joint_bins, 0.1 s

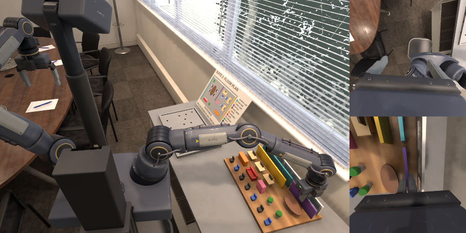R joints 95 63 -34 28 37 74 -119, -72 -818 65, 0 0 -100, 15 -99 0, 5. L joints -35 -13 -12 90 -22 110 17, 276 269 514, 0 0 -100, 0 -100 0, 110. Torso joints 544. Base. Camera -568 -225 958, 79 -5 -62, -8 -100 -2

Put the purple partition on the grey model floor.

128 122 128 129 126 134 128 0 128 128 128 128 128 128 128 255 128 128 128 128
